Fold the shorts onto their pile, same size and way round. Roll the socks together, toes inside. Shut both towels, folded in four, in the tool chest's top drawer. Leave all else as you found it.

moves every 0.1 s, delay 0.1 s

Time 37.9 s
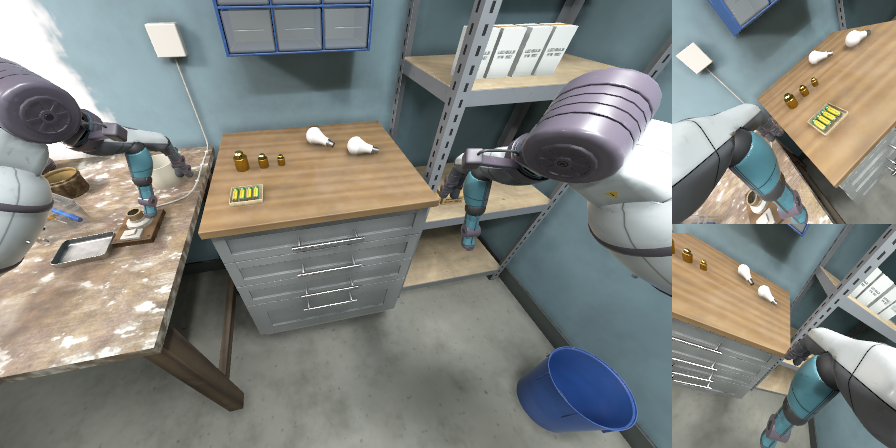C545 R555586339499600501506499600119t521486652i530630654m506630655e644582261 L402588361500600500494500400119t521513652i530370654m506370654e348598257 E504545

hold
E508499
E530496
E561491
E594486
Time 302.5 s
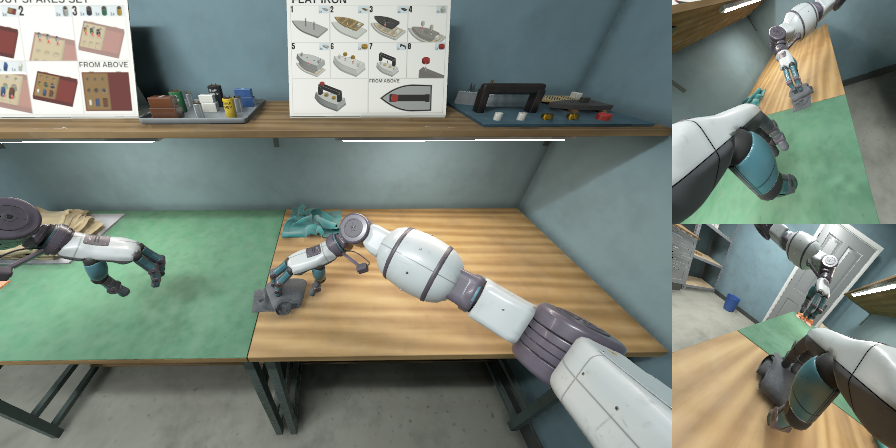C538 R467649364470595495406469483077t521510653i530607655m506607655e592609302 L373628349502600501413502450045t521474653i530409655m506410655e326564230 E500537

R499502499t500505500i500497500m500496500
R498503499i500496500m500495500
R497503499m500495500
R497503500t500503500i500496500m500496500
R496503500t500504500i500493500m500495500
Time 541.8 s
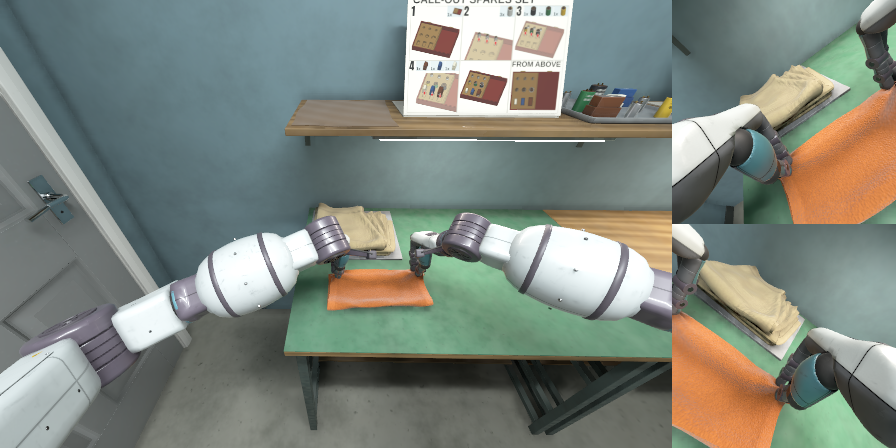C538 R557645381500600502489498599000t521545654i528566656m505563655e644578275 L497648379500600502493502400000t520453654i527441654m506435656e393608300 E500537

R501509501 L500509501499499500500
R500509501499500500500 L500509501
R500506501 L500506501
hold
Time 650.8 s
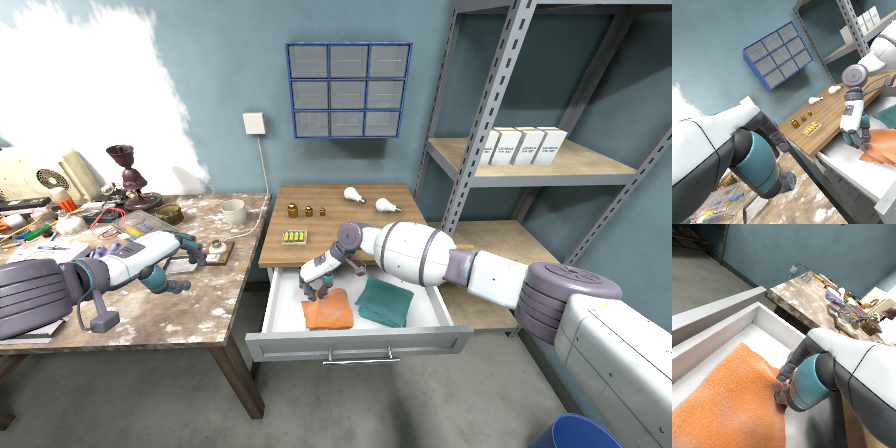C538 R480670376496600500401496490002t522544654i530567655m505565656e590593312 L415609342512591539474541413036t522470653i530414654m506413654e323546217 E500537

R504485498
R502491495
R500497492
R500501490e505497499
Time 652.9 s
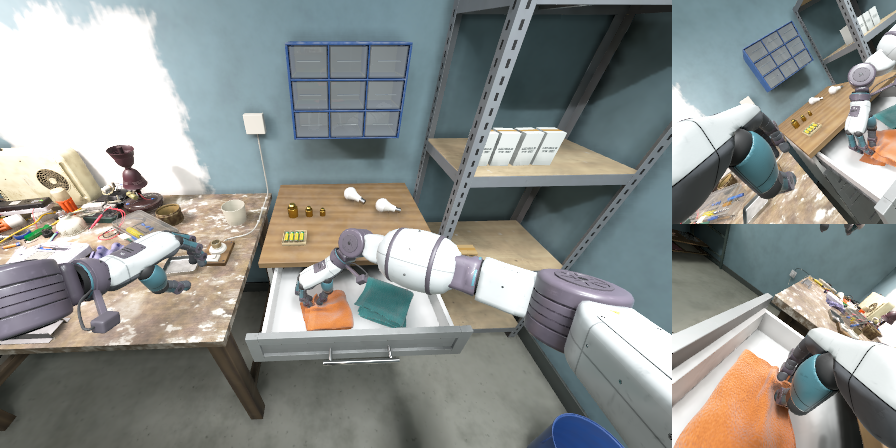C538 R479671371493600499401493490015t522541653i530576654m506575655e594595310 L415609343511591539474541413036t522470653i530414654m506413654e323546217 E500537

R497500500500500503500t500496500i500501500m500501500
R497499500500500503500t500493500i500504500m500504500
R497499500500500502500t500489500i500508500m500508500
R496499500500500502500t500486500i500510500m500510500
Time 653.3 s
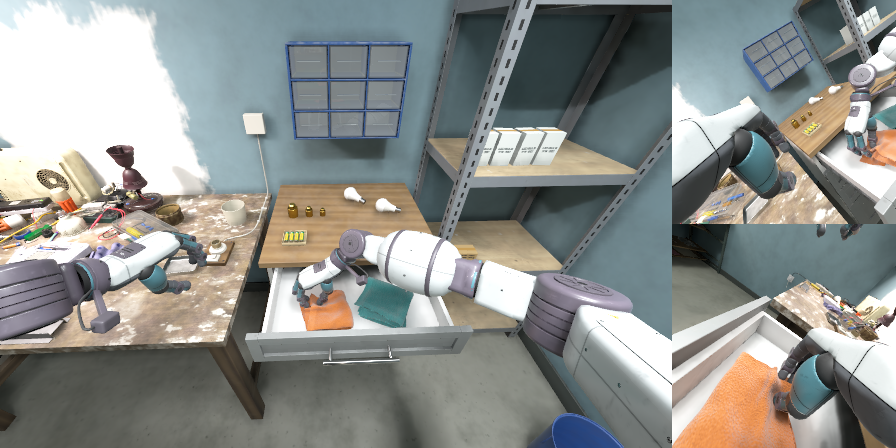C538 R477671370490599499401489490025t521535653i530580655m506580654e593597309 L415609343511591539474541413036t522470653i530414654m506413654e323546217 E500537

R496499499500500502500t500488500
R497498499500500502500
R498493500
R499488500t500499500e503493502
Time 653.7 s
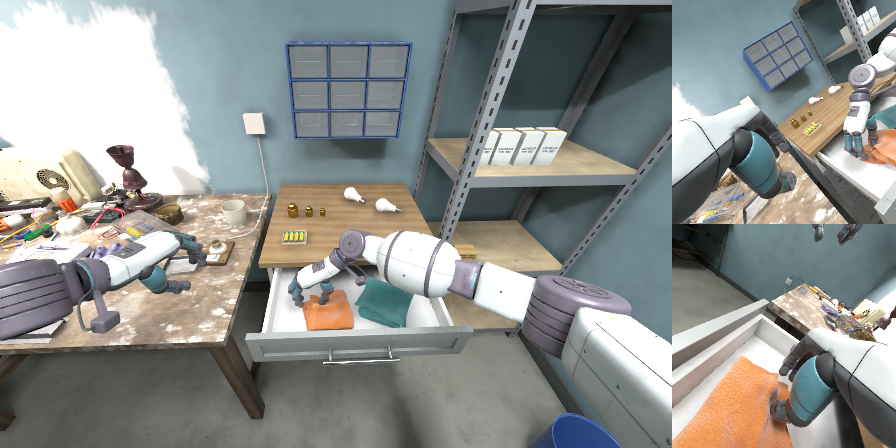C538 R476670370487599499401487490046t521522653i530588655m506588655e593598308 L415609343511591539474541413036t522470653i530414654m506413654e323546217 E500537

R499484500t500504500e504490503
R499484500t500506500e504491503
R499484500e503493502
R500484499499501501500t500501500i500498500m500498500e506493501
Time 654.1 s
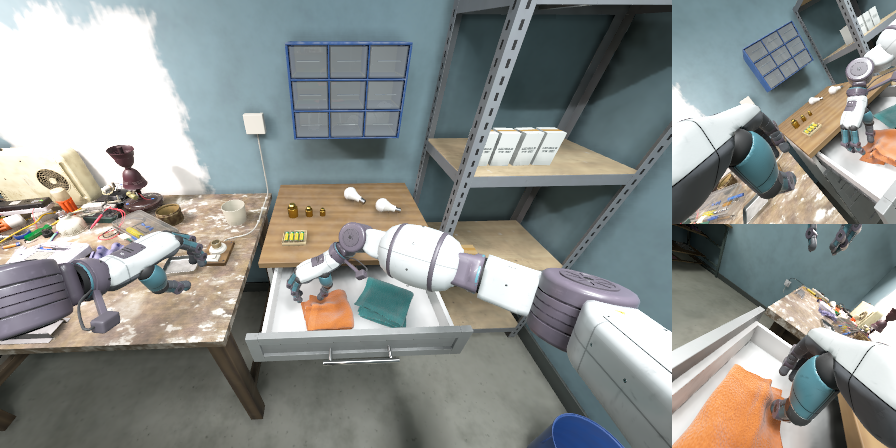C538 R475663370487599499401487490042t521525653i530588655m506588655e595594309 L415609343511591539474541413036t522470653i530414654m506413654e323546217 E500537

R507479494500506502500t500503500e520490495
R515476487500510503500t500502500m500499500e534488488
R520473484500512503500t501506499i500496499m500498499
R520475483500512503500t500501500i500499500m500500499
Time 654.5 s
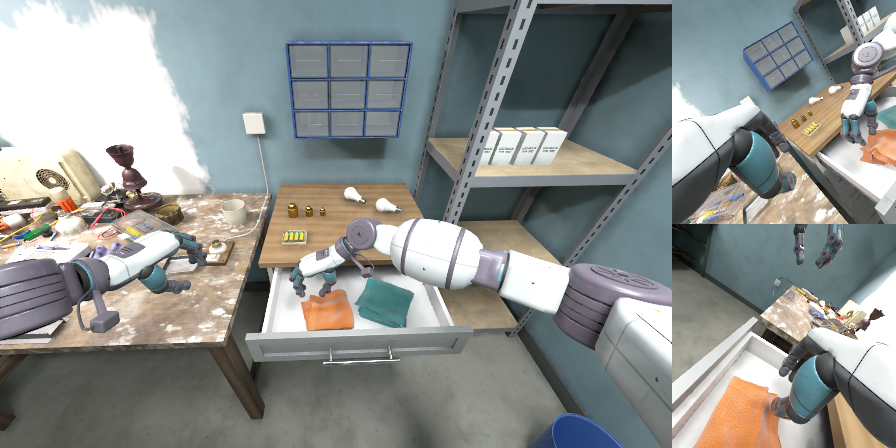C538 R479654366484599500401484501038t521528653i530586655m506586655e603590307 L415609342512591539474541413036t522470653i530414654m506413654e323546217 E500537

R519474484500512504500t500501500i500498500m500499500
R517476485500511504500t500504500i500497500m500499500
R510485491500506502500t500499500i500501500m500501500
R503495497t500499500m500501500
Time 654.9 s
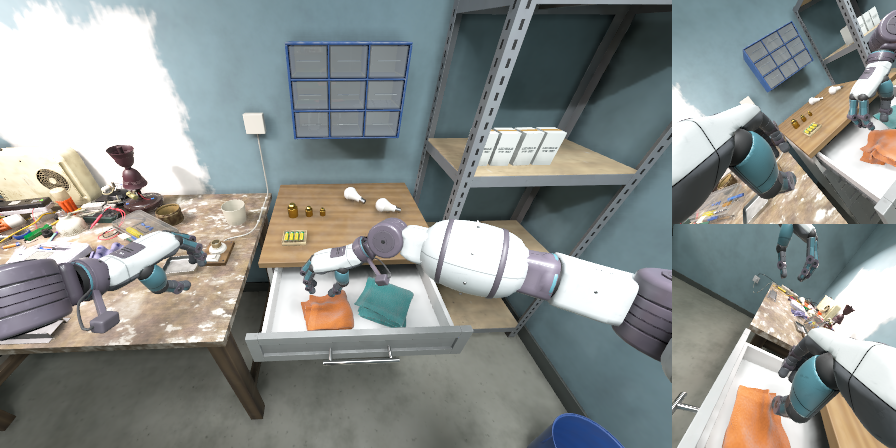C538 R487643360480598504404479517032t522531653i530583654m506585654e619584300 L415609343512591539474541413036t522470653i530414654m506413654e323546217 E500537

R500501500499500500500
hold
R500501500500501500500t500498500i500503500m500503500
R499501501500507499500t500494500i500506500m500506500
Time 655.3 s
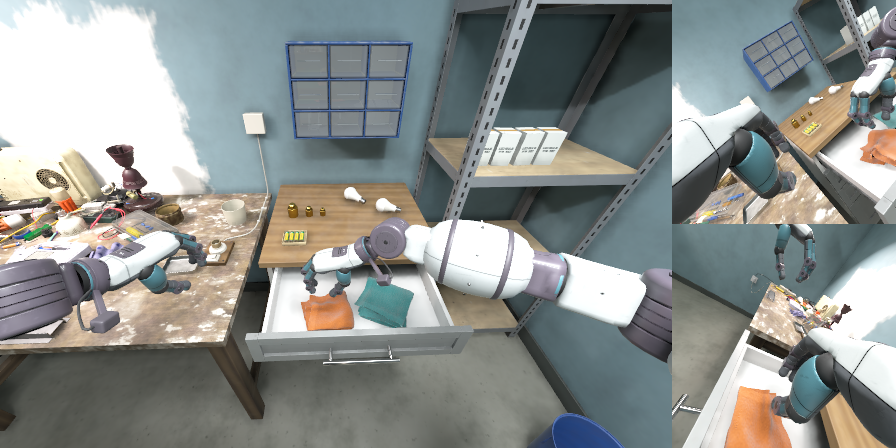C538 R487643360480598504404479518036t522530653i530586655m506586654e620583298 L415609342512591539474541413036t522470653i530414654m506413654e323546217 E500537

R497501501499513498500t500492500i500508500m500507500e501492502
R496501501499516498500
R496502501499516498500
R497503502499516498500
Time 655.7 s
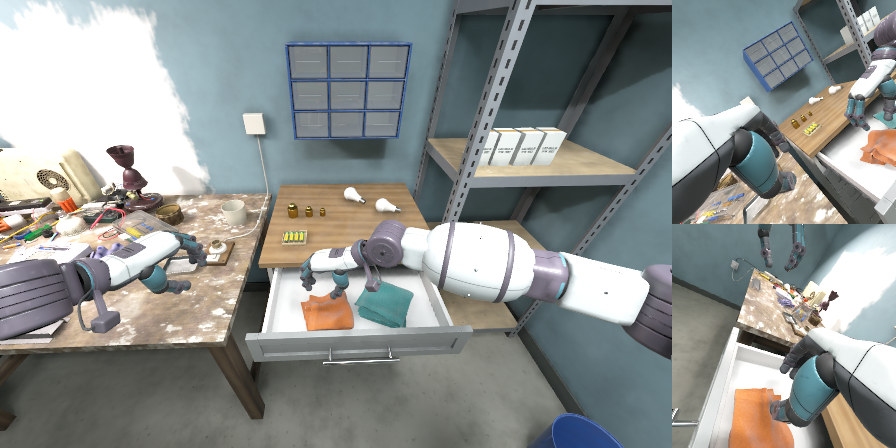C538 R486644360483598506409482537051t521522653i530594655m506593654e620582299 L415609343511591539474541413036t522470653i530414654m506413654e323546218 E500537

R496502502499517498500m500501500
R497502501499517498500e494511500
R496502501499517498500
R496502502499516498500
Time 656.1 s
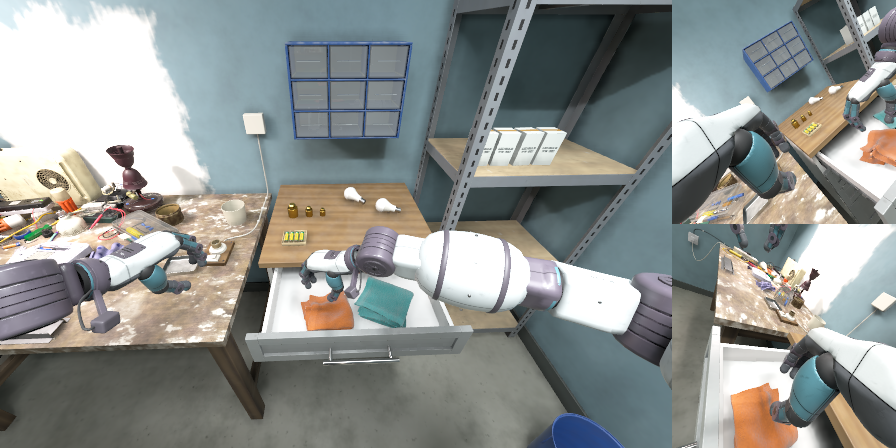C538 R485645361488599508420486559053t521521653i530594655m506594654e618586299 L415609343511591539474541413036t522470653i530414654m506413654e323546217 E500537

R496504501499516498500t500498500i500502500m500502500
R496507501499517498500t500495500i500506500m500505500
R496512500499517498500i500505500
R495513500499516498500e484517502
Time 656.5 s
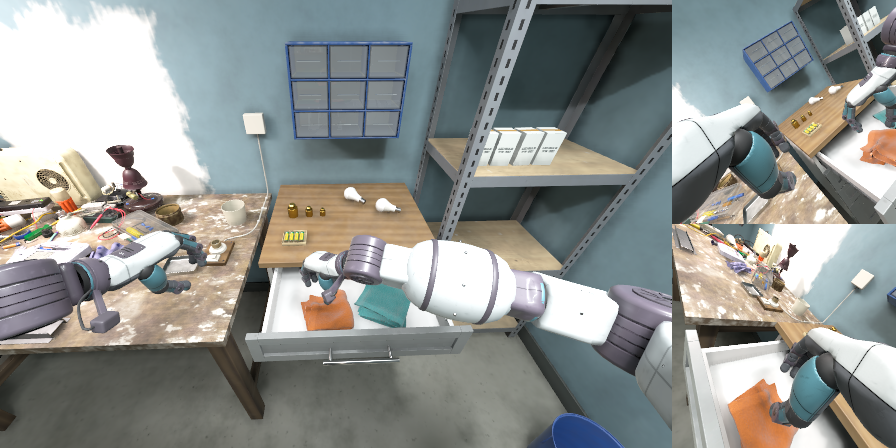C538 R483647362492599508437489577059t521519653i530598655m506598654e614593299 L415609343511591539474541413036t522470653i530414654m506413654e323546217 E500537

R495514499498516498500e484515502
R495515498498516498500e482517502
R496515499498517498500e481517502
R496515499498517498500
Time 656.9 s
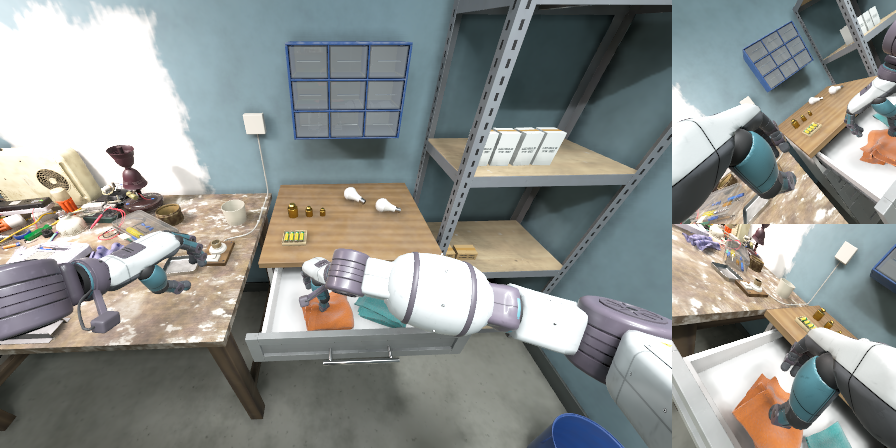C538 R482653362496600507458492590062t521517653i530599655m506599654e607600299 L415609343511591539474541413036t522470653i530414654m506413654e323546217 E500537

R495514500498516499500
R495515499498516498500
R496514499498515498500
R497508499499509499500
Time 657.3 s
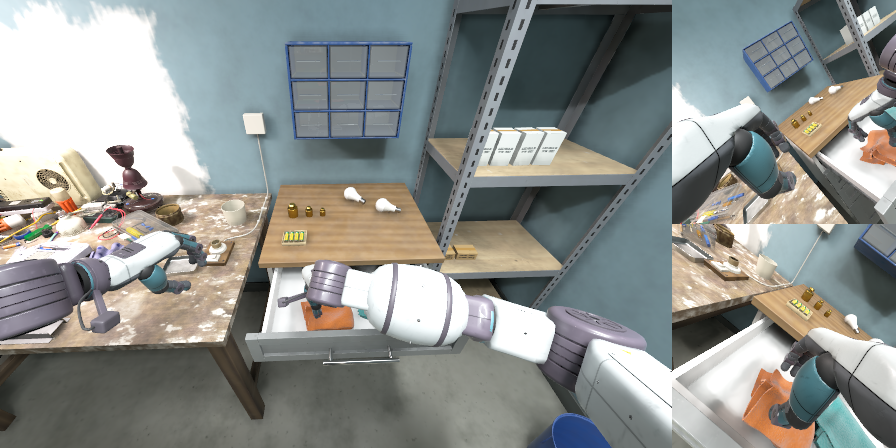C538 R480659362499600504482496598062t521517653i530599655m506599654e598608300 L415609343511591539474541413036t522470653i530414654m506413654e323546217 E500537

hold
R500500500
hold
R500501500
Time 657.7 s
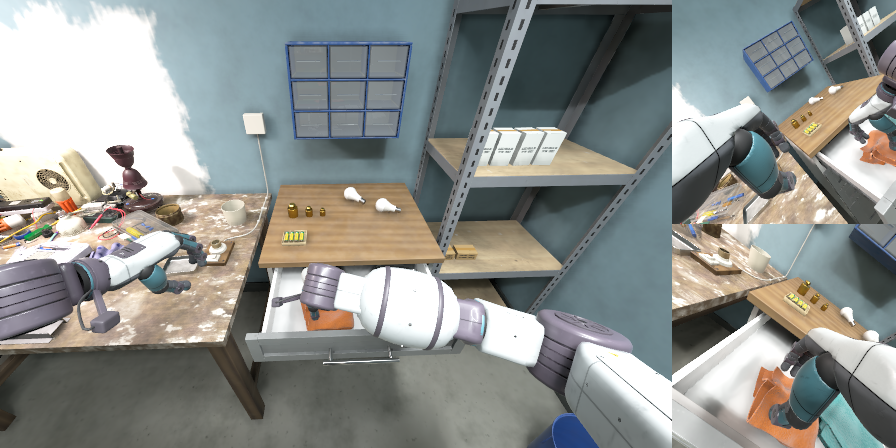C538 R480660362499600503487497599062t521517653i530599655m506599654e595610300 L415609343511591539474541413036t522470653i530414654m506413654e323546218 E500537

R500506500
R500511500e499501500
R500513500
R500512500
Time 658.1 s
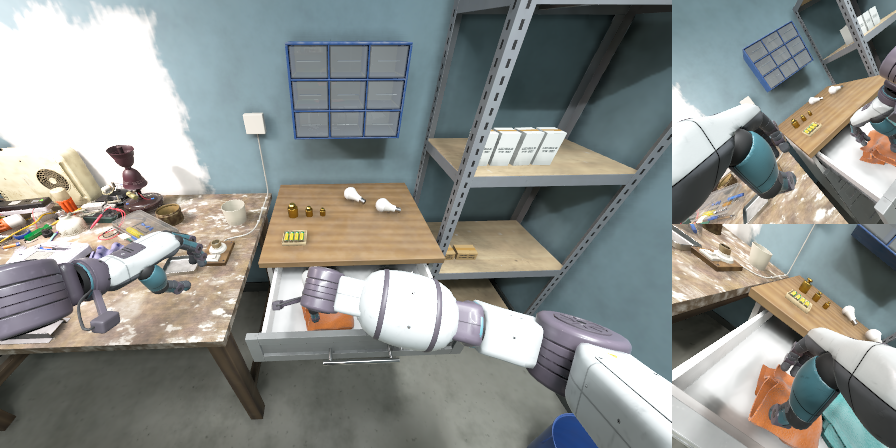C538 R480663362500600503487497599062t521517653i530599655m506599654e595611299 L415609342511591539474541413036t522470653i530414654m506413654e323546217 E500537

R500513499
R500513500
R500513500
R500512500
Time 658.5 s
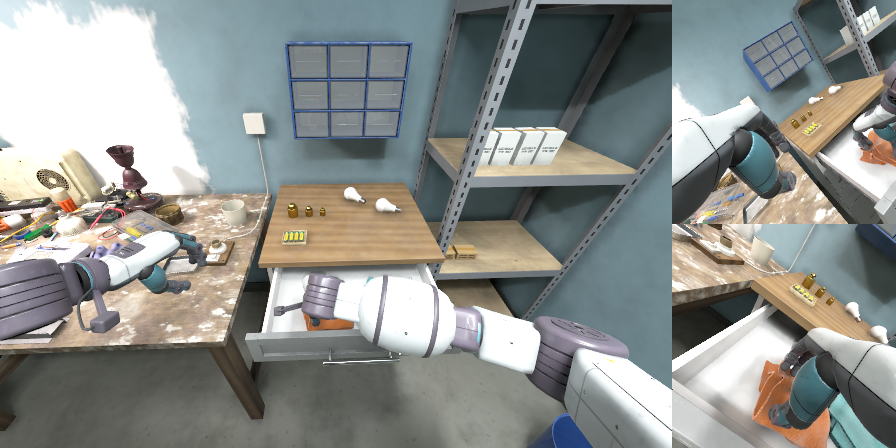C538 R480670362499600503487497599062t521517653i530599655m506599654e594613298 L415609343511591539474541413036t522470653i530414654m506413654e323546217 E500537

R500512500
R500512500t500499500i500501500m500501500
R500508501t500495500i500505500m500505500e499500500
R500505502t500491501i500509500m500509501
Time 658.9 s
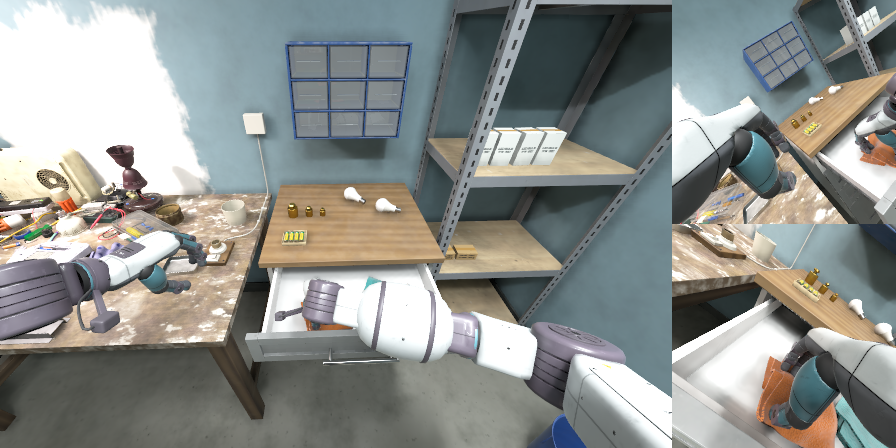C538 R479673362499600503487497599062t521516653i530599654m506599654e594615297 L415609343511591539474541413036t522470653i530414654m506413654e323546218 E500537

R500504503499500500500t501490501i500510500m500510501
R500504503t501491501i500508500m500509501
R501504503t501493500m500507500
R501504503t501493500i501504500m500507500
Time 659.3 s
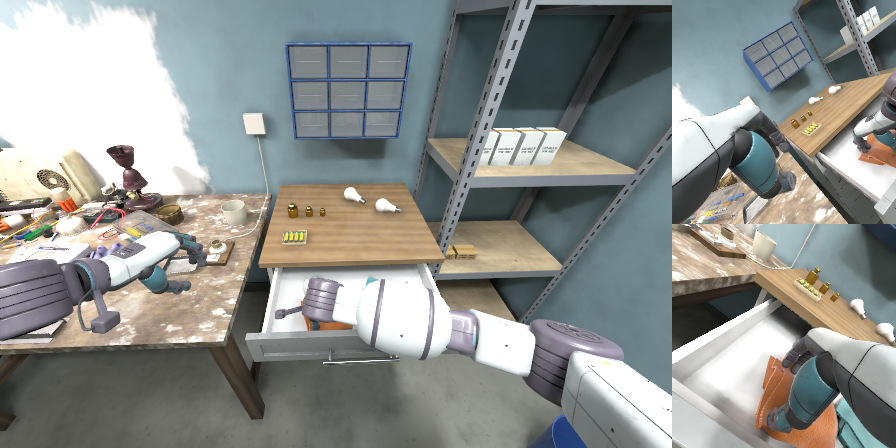C538 R479673363499600503487497599079t521509654i530609655m506607654e593614298 L415609343511591539474541413036t522470653i530414654m506413654e323546218 E500537

R501504503t501490499i501507500m500511500
R500503503t501488499i501509499m500513500
R500503503t501488499i500508499m500510500
R500503503
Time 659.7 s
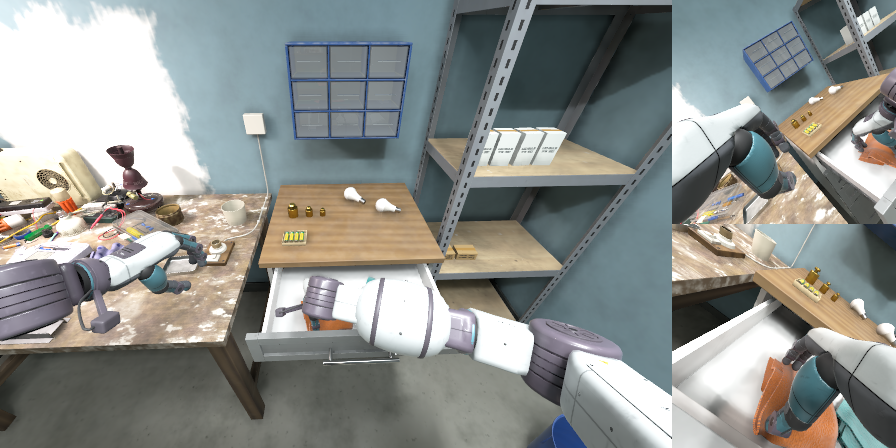C538 R479674364499600502487498599096t521501653i531617654m506618654e593614298 L415609343511591539474541413036t522470653i530414654m506413654e323546218 E500537

R500502502t501498500i499499501
R500502502t500509501i499492501m500496500
Rt500515501i499489501m500494500
Rt500518501i500490501m500493500
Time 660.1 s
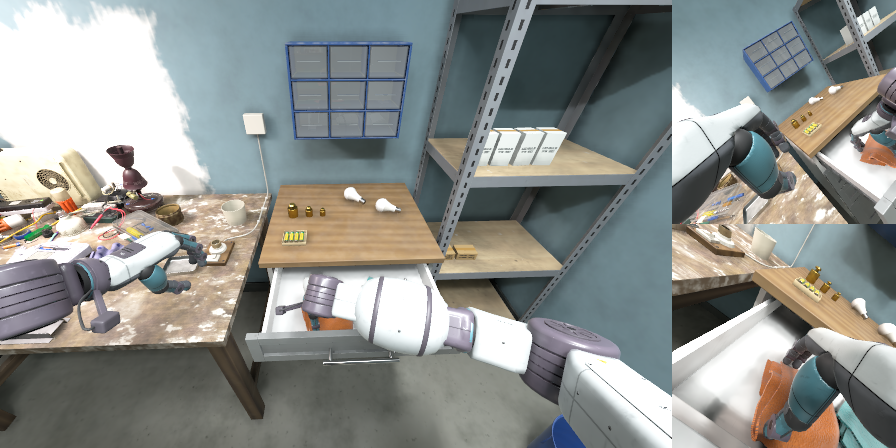C538 R479674365499600502487498599098t521499653i530614655m506619654e592614298 L415609343511591539474541413036t522470653i530414654m506413654e323546218 E500537

Ri500494500
Ri500496500m500496500
Rt501504500m500497500
Rt501502500m500497500
Rt500501500m500497500
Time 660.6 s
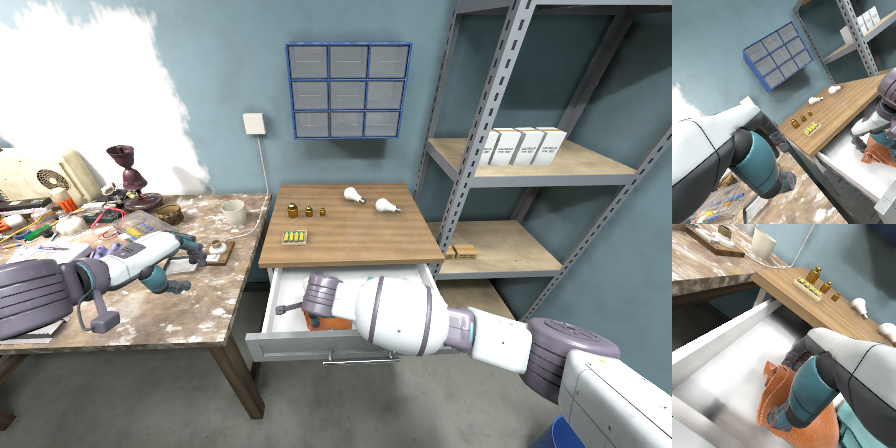C538 R479674365499600502487498599077t521512654i529606655m506612654e592614298 L415609343511591539474541413036t522470653i530414654m506413654e323546218 E500537

R501498501t501500500m500498500
R501491501t500497500i500502500m500500501
R501485500t500493500i500505500m500501500
R500483500t500493500i500506500m500502500
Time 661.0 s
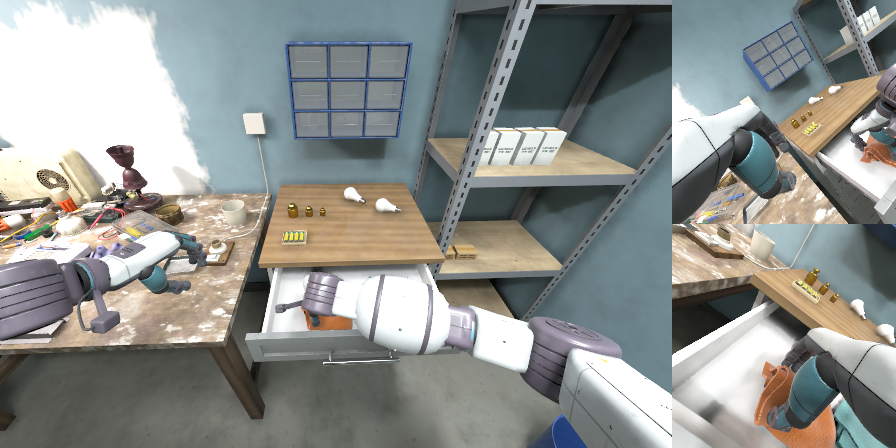C538 R479671365499600502487498599078t521510654i529607655m506611655e593613298 L415609343511591539474541413036t522470653i530414654m506413654e323546217 E500537

R500484500t500503500i500497500m500496500e501492506
R500486500t500503500i500497500m500495500
R500488500
R500488501t500503500i500497500m500495500
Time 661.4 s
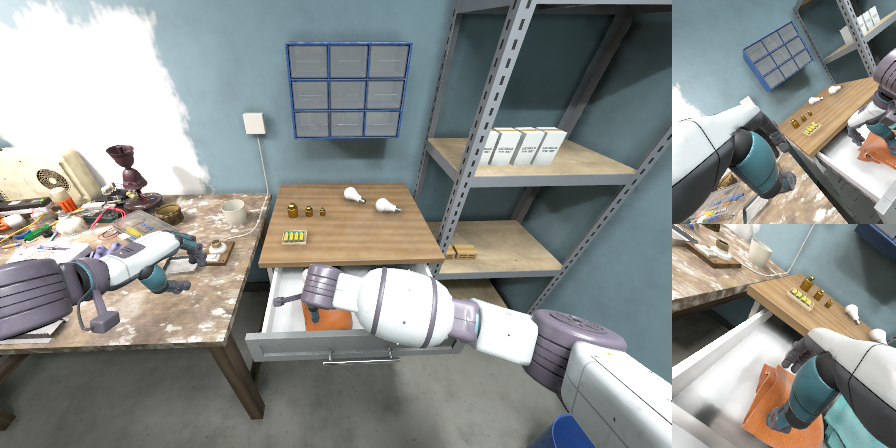C538 R479664365499600503487497599078t521509654i529607655m506608655e594611300 L415609342511591539474541413036t522470653i530414654m506413654e323546217 E500537

R500488501m500496500
R500489500
R500492499i500500499m500499500
Rt500505500i500497500m500498500
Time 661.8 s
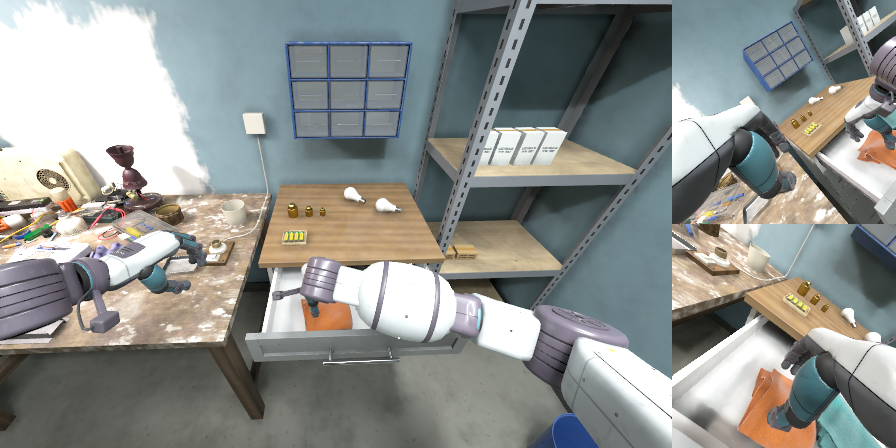C538 R479660365499600503487497599072t522512654i529604655m506604655e594609301 L415609342511591539474541413036t522470653i530414654m506413654e323546217 E500537

Rt500501500i500499500m500499500
Rt500502500i500497500m500499500
Rt500498500i501500500m500501500
Rt500502500i500497500m500496500
R500502498t500506500i500494500m500493500
R499503496501500500500t500509500i500491500m500489500
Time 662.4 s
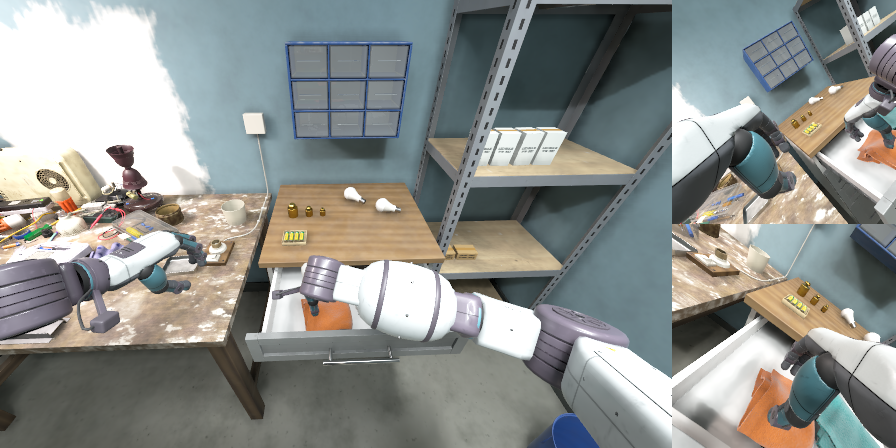C538 R479659365499600502487497599068t522514654i530602655m506602655e594609301 L415609342511591539474541413036t522470653i530414654m506413654e323546217 E500537

R499503495502500500500t500511500i500489500m500489500
R500503495502500500500t500510500i500489500m500489500
R500503496502500500500t500510500i500489500m500489500
R499503496t500510500i500494500m500494500e501500499
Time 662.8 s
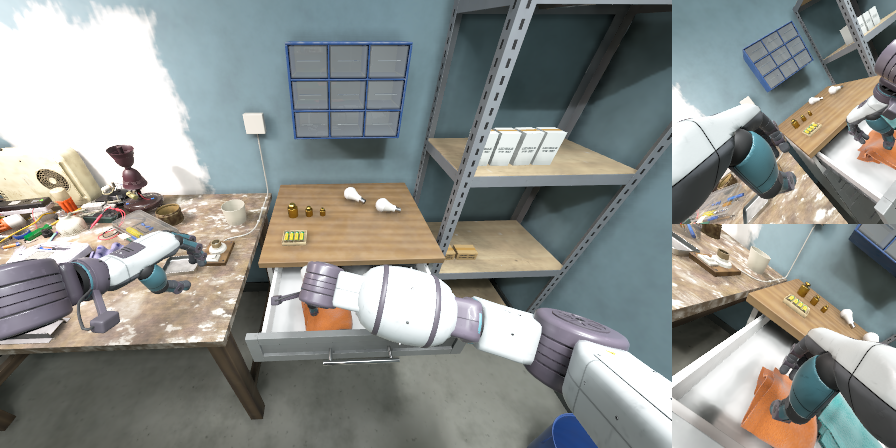C538 R479660363499600505487495599044t522525654i530590655m506589655e594610300 L415609342511591539474541413036t522470653i530414654m506413654e323546217 E500537

R499503496501500500500t500504500i500494500m500494500e501500499
R500503496502500500500t500505500m500497500e502502498
R500503495t500502499m500498499e502503497
R499503495502500500500t500507498i500495499m500497499e501503497
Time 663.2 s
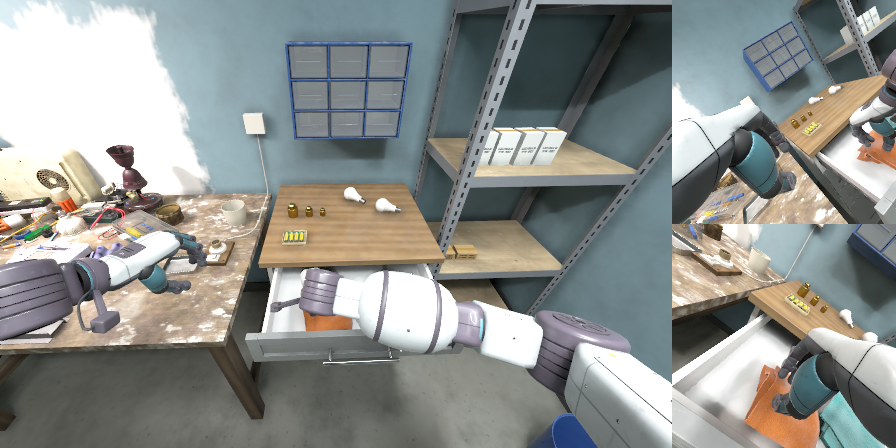C538 R479662362499600507487493599028t522533654i530582655m506581655e595611299 L415609342511591539474541413036t522470653i530414654m506413654e323546217 E500537

R499503496t500502500i500499500m499500500
R500504495501500501500m500500501
R500503496502500501500
R500505496t500501500i500499500m500499500
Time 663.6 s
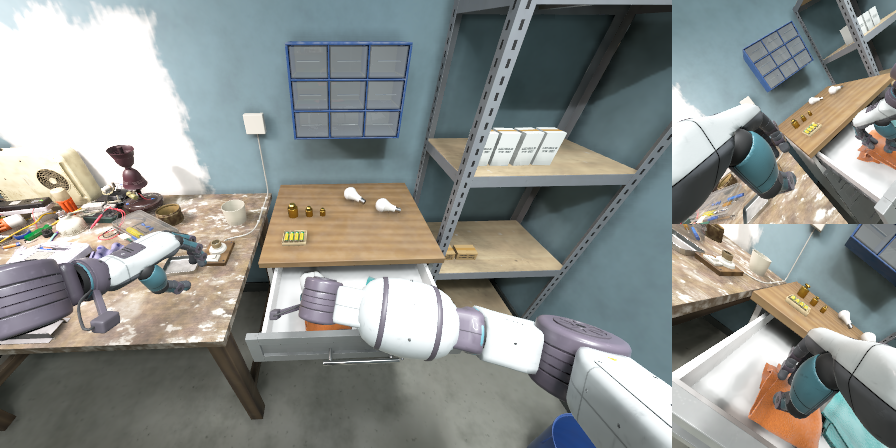C538 R479663360498600510487490599023t522536653i530579655m506580655e596613297 L415609343512591539474541413036t522470653i530414654m506413654e323546217 E500537

R499508498t500501500i500499500
R500510499
R500512499
R500512499i500501500
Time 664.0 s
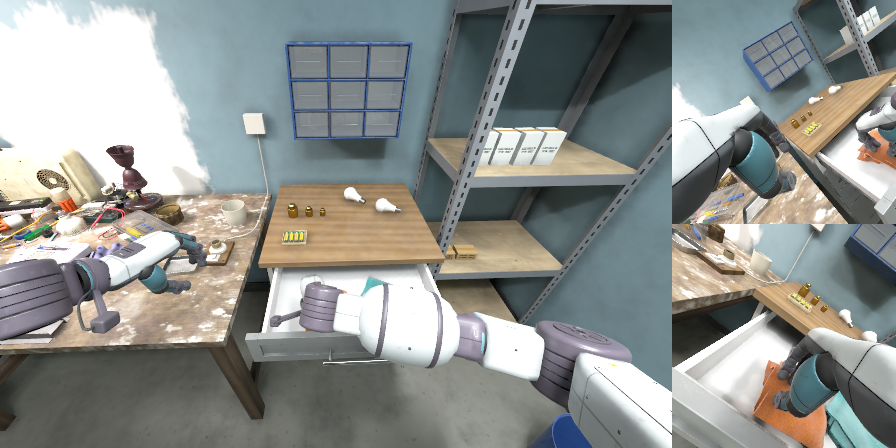C538 R478666359498599511487489599022t522537654i530579655m506579655e595614296 L415609343511591539474541413036t522470653i530414654m506413654e323546217 E500537

R500512498e499503499
R500511498e499502499
R500511499e499503497
R500510500t499497500i500503500m500503500e498503498
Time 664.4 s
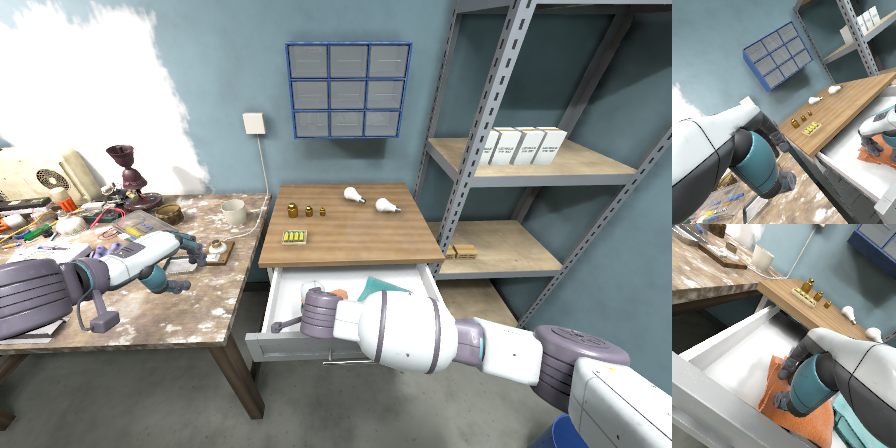C538 R478671358499599511487489599022t522537654i530579655m506579654e595615295 L415609342511591539474541413036t522470653i530414654m506413654e323546217 E500537

R500507501499500500500t500492500i500507500m500508500
R500505502t500486500i500512500m501513501
R500504504t500481500i501516500m501518501
R500504504498501500500t500482499i501516500m501517501
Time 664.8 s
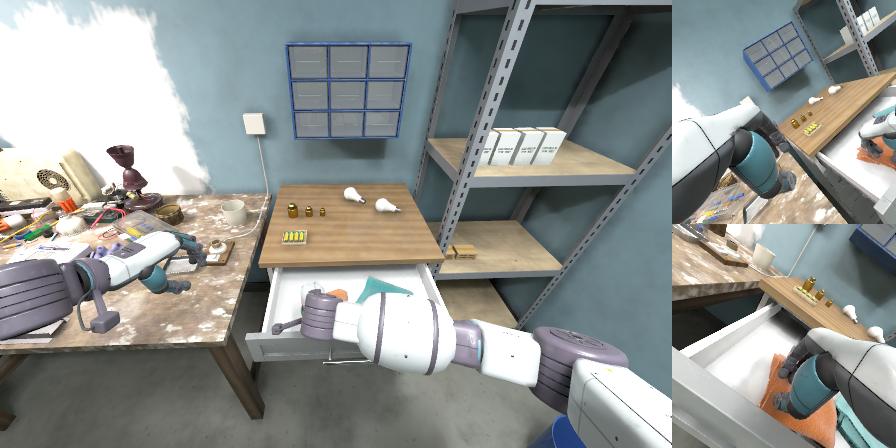C538 R478673359498599510487490599029t521534653i530583654m506583653e595616296 L415609343511591539474541413036t522470653i530414654m506413654e323546218 E500537

R500503504t500487499i501512500m500513501
R500503504t501500500
R500503504t500509500i500499500m499501500
R500503504498500499500t501515500i499493500m499496500
